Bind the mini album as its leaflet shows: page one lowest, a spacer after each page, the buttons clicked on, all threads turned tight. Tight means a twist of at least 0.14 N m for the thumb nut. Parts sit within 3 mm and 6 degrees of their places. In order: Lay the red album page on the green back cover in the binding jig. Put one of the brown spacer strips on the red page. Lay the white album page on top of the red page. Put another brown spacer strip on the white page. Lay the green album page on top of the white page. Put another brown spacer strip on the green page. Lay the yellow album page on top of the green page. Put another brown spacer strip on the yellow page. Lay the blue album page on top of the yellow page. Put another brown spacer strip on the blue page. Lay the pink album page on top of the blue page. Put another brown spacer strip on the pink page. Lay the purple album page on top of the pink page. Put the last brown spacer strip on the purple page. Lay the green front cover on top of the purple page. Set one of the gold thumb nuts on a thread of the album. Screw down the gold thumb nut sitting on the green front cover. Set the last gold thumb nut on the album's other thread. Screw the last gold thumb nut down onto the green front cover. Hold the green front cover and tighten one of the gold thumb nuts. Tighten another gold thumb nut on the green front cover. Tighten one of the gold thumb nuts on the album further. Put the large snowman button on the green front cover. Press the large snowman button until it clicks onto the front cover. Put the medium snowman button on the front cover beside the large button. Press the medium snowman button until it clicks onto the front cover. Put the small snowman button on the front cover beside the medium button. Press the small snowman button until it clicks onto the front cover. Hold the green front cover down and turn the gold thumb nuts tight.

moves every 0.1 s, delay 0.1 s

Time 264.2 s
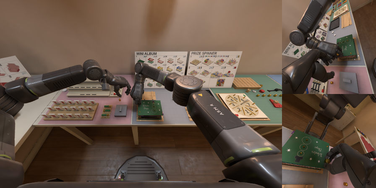C548 R495631348500600500471500404009t517534624i524559626m506557626r490543556l478542551e542567313 L471607345500600499413500450028t515475625i524432625m506432626r490460566l479461559e385558292 E500547

R499499498
hold
R500499499
hold
R500499499
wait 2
R500499499501522500500t499520492m500492496
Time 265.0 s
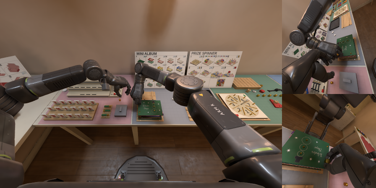C548 R495631348500600500471500404009t517533624i523558626m506556625r490543556l478542551e542567313 L471608345500600499413500450028t515475625i524432625m506432626r490460566l479461559e385558292 E500547

R500500499501545500500t498519493i498488496m500493497e559500503
R501500500501555500500t498518493m500494497
R501499500500555501500i498489496m500494498e562497494
R500499500500554501500t499518494i498490496
R500500500501552501500t500518494m500494498e546485490
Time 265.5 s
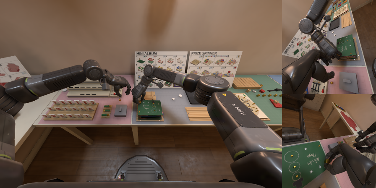C548 R495631348502600500410501457009t515533624i524557625m506556625r490543556l478542551e573565312 L471607345500600499413500450028t515475625i524432625m506432626r490460566l479461559e384558292 E500547

R500499500501544501500e531476493
R501499500500536501500t500518494i498492497
R501500500500531501500e505469500
R501500500501529500500
R501500500500526500500t501518494e492469502
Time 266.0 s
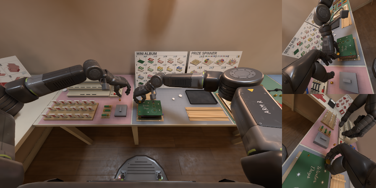C548 R495631348501600499404501528009t514532624i524557625m506556625r490543556l478542551e581550311 L471607346500600499413500450028t515475625i524432625m506432626r490460566l479461559e384558292 E500547

R501500499500524500500e498488500
R501500499500524500500e504506499
R501500499500524500500e508519498
R501501499500531500500e506535498
R501500499500543499500
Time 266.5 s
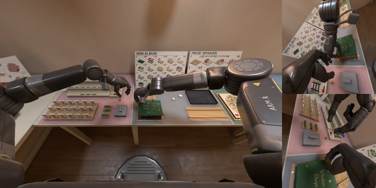C548 R495631348500600499426501568009t513532624i524556625m506557626r490543556l478542551e583554310 L471607346500600499413500450028t515475625i524432625m506432626r490460566l479461559e385558292 E500547

R501500500500551500500
R501500500500554500500t503517494
R501500500500555500500e462518508
R501500500500555499500
R501500499500543499500e462511505
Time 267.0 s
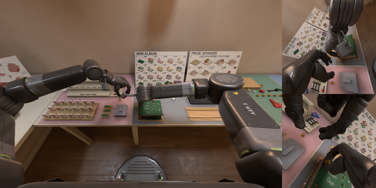C548 R495632348499600499503501600009t513532624i524556625m506557626r490543556l478542551e572564313 L471607346500600499413500450028t515475625i524432625m506432626r490460566l479461559e385558292 E500547

R501500498500521499500t504518494i499494498
hold
hold
hold
Rt502509498i499496499m500497499
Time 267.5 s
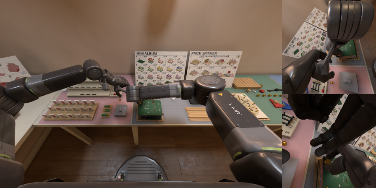C548 R495631348499600500540500591009t514532624i524556625m506557626r490543556l478542551e562567314 L471607345500600499413500450028t515475625i524432625m506432626r490460566l479461559e385558292 E500547

R501500500499499500500t499500500i500499500m500499500
R501500500499498500500t500499500i500501500m500501500
R501500499500494500500t500499500i500502500m500502500
R500500499500477500500t500499500i500503500m500503500
R501499499499457500500t500498500i500503500m500503500e536489495
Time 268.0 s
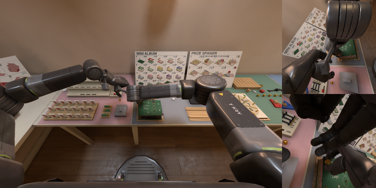C548 R496632348500600500536500593013t514530624i524557625m506558626r490543556l478542551e564567314 L471607345500600499413500450028t515475625i524432625m506432626r490460566l479461559e385558292 E500547

R502499499499448500500t500495500i500507500m500509500r500498504l500499503
R502499498500447501500t501495499m500509499e539485491
R501498498500451501500t501498500m500506500r500498507l501498506
R500498498500454501500t501501500i499503500l500499503e517476496
R500499499500459501500m500499500r500500504l500500503
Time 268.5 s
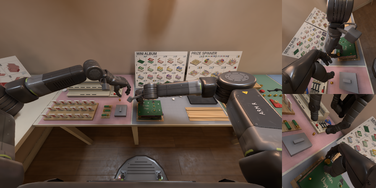C548 R495632348501600499451501587026t514525624i524565625m506568625r490541560l478540554e581560310 L471608345500600499413500450028t515475625i524432625m506432626r490460566l479461559e384558292 E500547

R501498500500467501500r500500502l500500502
R501498500500472501500t500501500m501499500r500500502
R501498500500473500500r500500502
R500498500500472500500l501500501e501518499
R500498499500470500500e501536498
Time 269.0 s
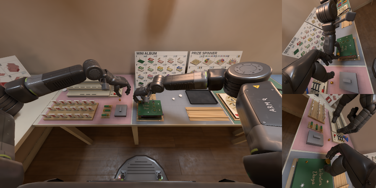C548 R496631348501600500409501542024t515527624i523566625m507566625r490541565l478540558e583552310 L471607345500600499413500450028t515475625i524432625m506432626r490460566l479461559e385558292 E500547

R501499499500469500500e497542497
R501499499500466500500l500499501e488541498
R501499499500458500500
R501500499500450500500
R499498499500447500500
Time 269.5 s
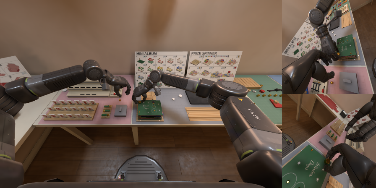C548 R496631348501600500405501470024t515527624i523566625m507566625r490541566l479539560e573572311 L471608345500600499413500450028t515475625i524432625m506432626r490460566l479461559e384558292 E500547

R499498499500445500500
R500498499500445499500e431489506
R501498499500451499500
R501497499501471499500
R501498499501489499500
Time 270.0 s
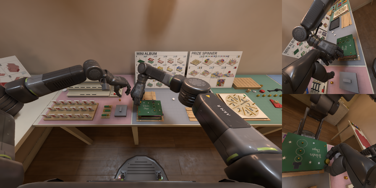C548 R495631348499600499467499406024t515527624i523566625m507566625r490541566l479539560e545569313 L471608345500600499413500450028t515475625i524432625m506432626r490460566l479461559e385558292 E500547

hold
hold
hold
hold
R501499499
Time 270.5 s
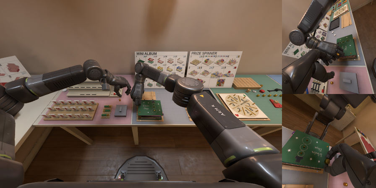C548 R495631348500600500471500404024t515527624i523566625m507566625r490541566l479539560e543569313 L471608345500600499413500450028t515475625i524432625m506432626r490460566l479461559e385558292 E500547

R502499499
hold
hold
hold
Ri500501500
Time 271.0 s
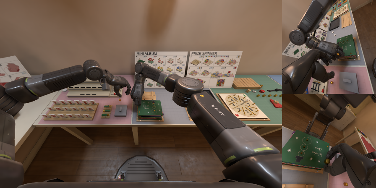C548 R496631348501600500471500404024t515527624i523566625m507566625r490541566l479539560e543569313 L471608345500600499413500450028t515475625i524432625m506432626r490460566l479461559e385558292 E500547

R501499499500501500500t500505500i500496500m499495500
hold
R502498498500502500500m500495500
Rt500504500i500496500m500495500
R501499499500502500500t500504500i500496500m500499500
R501499499500505500500t500499500i500496500
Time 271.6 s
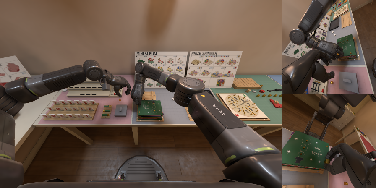C548 R496631348501600500468500405014t515532625i523561625m506561626r490541566l479539560e544569313 L471608345500600499413500450028t515475625i524432625m506432626r490460566l479461559e385558292 E500547

R501499499501523500500t500503499i500499500m500497499e530501502
R501500499501543500500t501510497i499497499m500493498r500500498l500501498
R502500499500552501500t502514496i499495498m500492497r500500497l501500497e563505496
R502499499500553501500t502515495i499494497l501501497
R501499499501553501500t502515495i499493497m499492496r500500497l501501497
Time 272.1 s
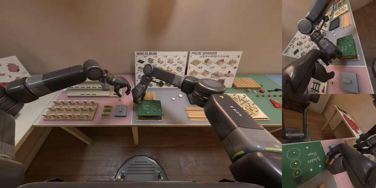C548 R496631348502600500418501442011t515534624i524561625m506560626r490541564l479539557e563570313 L471608345500600499413500450028t515475625i524432625m506432626r490460566l479461559e385558292 E500547

R500499499501551501500t502515495i499492497m499491496r500500497e544489490
R500498499500545501500l500500498e531479494
R501498500500536501500m500492497r500500497l500500498
R500499500501532501500
R500499499501532501500t502513496i498494498m500494497r500501497l500501498
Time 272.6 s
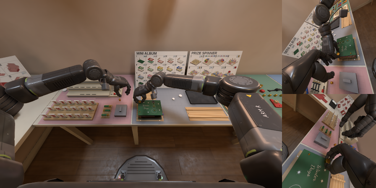C548 R496631348502600500403502526010t515534624i524560625m506558625r490541559l479540554e585561309 L471607345500600499413500450028t515475625i524432625m506432626r490460566l479461559e384558292 E500547

R501499499500532501500t501511497i498495499m500496498r500501497l500501498e505495498
R500499499499532500500t501513495i498494498m500495497
R500499499500533500500t501515495i498493498m500493497r500501498l500501498
R500499500501538500500t501516495
R500499500501543500500r499501499
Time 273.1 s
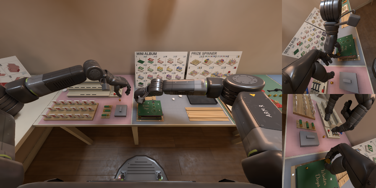C548 R496631348501600499431501573011t515534624i523561625m506559625r490542556l478542551e586561308 L471608346500600499413500450028t515475625i524432625m506432626r490460566l479461559e385558292 E500547

R500499501500548500500
R500499501500552500500e466514509
R501499501501553500500
R501499501501554499500e455513507
R501499500500539499500
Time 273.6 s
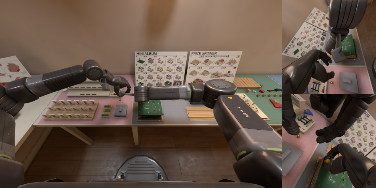C548 R496631348498600499527501596011t514533624i523560625m506558625r490542556l478542551e568572312 L471608346500600499413500450028t515475625i524432625m506432626r490460566l479461559e385558292 E500547

R501498500500516499500
hold
Rt504517494r500501500
Rt503515495m500494497
Rt501507498i500497499m500497499
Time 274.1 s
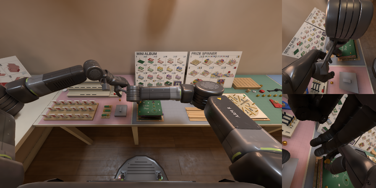C548 R496631348499600500540501592011t514533624i523560625m506558625r490543556l478542551e564573312 L471608346500600499413500450028t515475625i524432625m506432626r490460566l479461559e385558292 E500547

Rt499500500i500501500m500501500r500499500
R501499500500499500500t499499500
R501499500500497500500t500499500i500502500m500502500
R502499500499482499500t500499500i500503500m500502500
R502499499499462499500t500497500i500504500m500504500e532488497
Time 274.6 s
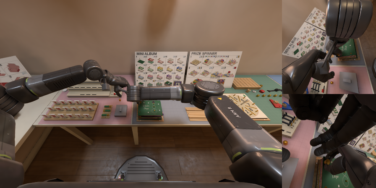C548 R496631348500600499529501596017t514530625i523562625m506561625r490542556l478542550e567572312 L471608346500600499413500450028t515475625i524432625m506432626r490460566l479461559e385558292 E500547

R502500499500450500500t501497499i500504500m500506499r500499504l501498502
R502499499500446501500m500505500r500499503l501498505e540485492
R501499498500448501500r500499507l500499504
R501499498499453500500t501500500l500499506e522479495
R501499499499458500500
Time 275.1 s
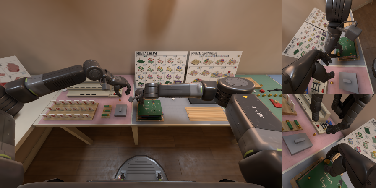C548 R495631348501600499448501585024t514527624i523566625m506566625r490541561l478540555e582565309 L471607345500600499413500450028t515475625i524432625m506432626r490460566l479461559e384558292 E500547

R501498500500463501500r500500502l501499504e505480500
R501498499500468501500r500500502
R501497500500470501500r500500502
R500498500500470501500
R500499500500469501500e496528499
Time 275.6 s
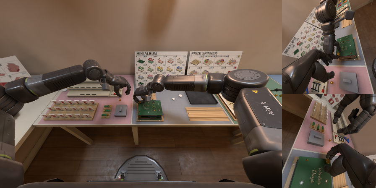C548 R496631348501600499405501532024t515527624i523566625m506566625r490540565l479539560e585558309 L471607345500600499413500450028t515475625i524432625m506432626r490460566l479461559e385558292 E500547

R500499499500468500500e492538498
R501499498500465500500
R501499499500458500500
R500499500500451500500
R499499499500447500500
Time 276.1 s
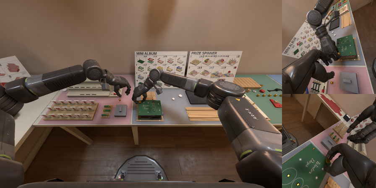C548 R496631348501600500405501469024t515527624i523566625m506566625r490541566l479539560e578571309 L471607345500600499413500450028t515475625i524432625m506432626r490460566l479461559e384558292 E500547

R500499499500446500500
R501499499500446500500e432491507
R501498499500451499500
R501497499501471499500
R501499499501490499500
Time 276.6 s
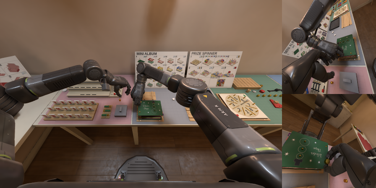C548 R495631348499600499468499405024t515527624i523566625m506566625r490541566l479539560e547570313 L471608345500600499413500450028t515475625i524432625m506432626r490460566l479461559e385558292 E500547

R503499500
hold
Rt500503501i501499501m500496500
R501499499501501499500t500504501i501497501m500495500
Rt500505500i500496500m500495500
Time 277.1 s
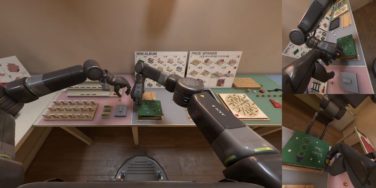C548 R496631348500600500471500404020t515529625i524565626m506563625r490541566l479539560e544569313 L471608345500600499413500450028t515475625i524432625m506432626r490460566l479461559e385558292 E500547

R501499499500502500500t500506500i500494500m500495500
Rt500506500i500494500m500494500
R502499499500502500500t500501500i500495500m500500499
R502499499500507500500t500505498i499498499m500497498
R502500500501525500500t501512496i498496498m500494497r500500498l500501498
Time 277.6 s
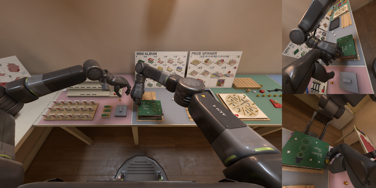C548 R496631348501600500465501406013t515532625i524560626m506561625r490541566l479539560e546569313 L471608345500600499413500450028t515475625i524432625m506432626r490460566l479461559e385558292 E500547

R501500500501544500500t502516494i498494497m500492497r500500497l501500497e555506499
R502499499500553501500t502516495i499492497m500491497
R501499499500554501500t502516494i499491496m499491496r500500497l501500497e560503491
R501499499500553501500i498491497r500500497
R500499499501551501500i498491497l500500498e544488490
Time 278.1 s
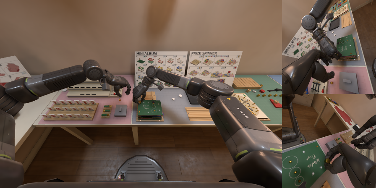C548 R496631348502600500404502471010t515535624i524560625m506560625r490540561l479539556e576571310 L471607345500600499413500450028t515475625i524432625m506432626r490460566l479461559e384558292 E500547

R500499499501544501500r500500497l500500498
R500498500501537501500e518480497
R500499500500533501500r500501497l500501498
R501499500500532501500e508491498
R501498500500532500500e506502497
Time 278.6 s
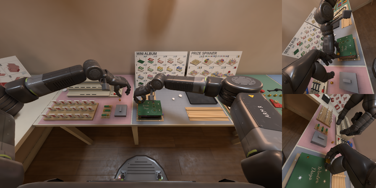C548 R496631348501600499408501540010t516535624i524560625m505559625r490541558l479540553e586563308 L471607346500600499413500450028t515475625i524432625m506432626r490460566l479461559e385558292 E500547

R500499500500533500500m500494497r500501499l500501499
R500499500500535500500
R500499500501540500500
R500499501501545500500t501516494r499501499l500501499
R501498501501549500500e473514507
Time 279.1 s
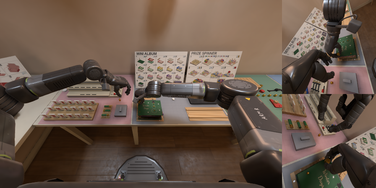C548 R496631348500600499456501590010t516534624i524559625m506559625r490542557l478541552e583569308 L471608346500600499413500450028t515475625i524432625m506432626r490460566l479461559e384558292 E500547

R501499501501552500500
R501499501500554499500e456513509
R501499500500551499500
R502498500500532499500
R502498499500512499500
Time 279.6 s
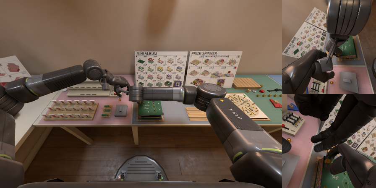C548 R496631348499600499539501592010t514534624i524559625m506559625r490542556l478542551e565576311 L471608345500600499413500450028t515475625i524432625m506432626r490460566l479461559e385558292 E500547

hold
hold
Rt502513496i499495498m500496498
R502499500500499499500t501504499i500498500m500498500
R502499501500498499500t500499500i500501500m500501500
R502498501500494500500t500499500i500502500m500501500
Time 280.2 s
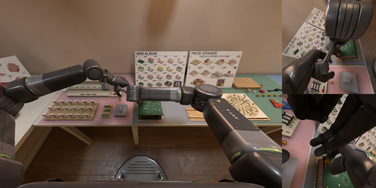C548 R496631348499600500540500592012t514532624i524559625m506559625r490542556l478542551e564576311 L471607345500600499413500450028t515475625i524432625m506432626r490460566l479461559e385558292 E500547

R502499500499476500500t500499500i500503500m500502500e520491499
R502500499499457499500t500500499i500503500m500503500
R502499499500448500500t500498499i500504500m500504500e542485493
R502499498500446500500
R501499498499449500500e531482493
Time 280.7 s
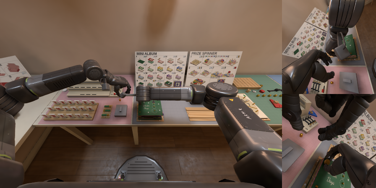C548 R496631348500600499477501597020t515528624i524563625m506563625r490542556l478542551e581570309 L471608345500600499413500450028t515475625i524432625m506432626r490460566l479461559e385558292 E500547

R500499498499452500500i500501500m500501500r500499502l500499501e519476497
R501499499500458501500i500501500m500502500r501497503l500500503
R501498500500463501500i500501500r500498506l500499503
R501499500500467501500t500500501r500499504l501498506
R500499500500468501500r500500503
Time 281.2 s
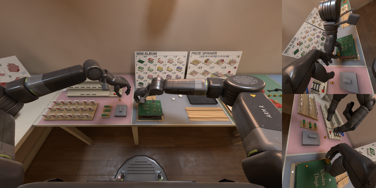C548 R496631348502600499414502552023t515528624i524565625m506566625r490540560l478541554e586561308 L471608345500600499413500450028t515475625i524432625m506432626r490460566l479461559e385558292 E500547

R500498500500468500500i500501501m501500501r500500502l500500503
R500498499500466500500r500500502l500500502e490524500
R501499498499464501500r500500502
R501500498499458501500r500500502
R500499500500452500500r500500502
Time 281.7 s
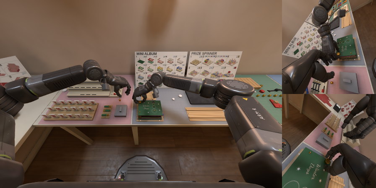C548 R496631348501600499400501490023t514528624i524566626m507566626r490540564l478539559e579571309 L471608345500600499413500450028t515475625i524432625m506432626r490460566l479461559e384558292 E500547

R500499499501449500500l501500501
R500499499501447500500e441497512
R500499499500446499500
R500498499500447499500
R501497499501466499500
